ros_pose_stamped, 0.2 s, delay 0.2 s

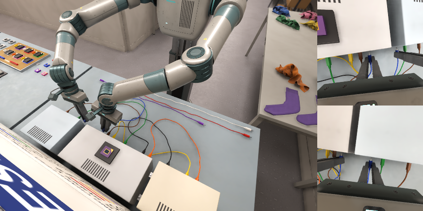R 735 -242 83, 17 19 -97, 1 -98 -19, 12. L 734 -113 83, 17 -27 -95, 1 -96 28, 12. Base. Camera 932 290 729, -55 -28 -78, -46 89 1
right_pose: {position: {x: 0.7347, y: -0.2416, z: 0.0829}, orientation: {x: -0.992, y: 0.004, z: -0.085, w: 0.096}}
right_gripper: {position: 0.0125}
left_pose: {position: {x: 0.7337, y: -0.1127, z: 0.0830}, orientation: {x: 0.987, y: 0.015, z: 0.085, w: 0.139}}
left_gripper: {position: 0.0125}
base: {forward: 0.0000, left: 0.0000, turn_left: 0.000}

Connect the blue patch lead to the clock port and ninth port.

right_pose: {position: {x: 0.7442, y: -0.2413, z: 0.0827}, orientation: {x: -0.992, y: 0.004, z: -0.086, w: 0.096}}
right_gripper: {position: 0.0005}
left_pose: {position: {x: 0.7431, y: -0.1129, z: 0.0828}, orientation: {x: 0.987, y: 0.015, z: 0.085, w: 0.139}}
left_gripper: {position: 0.0004}
base: {forward: 0.0002, left: 0.0000, turn_left: 0.000}
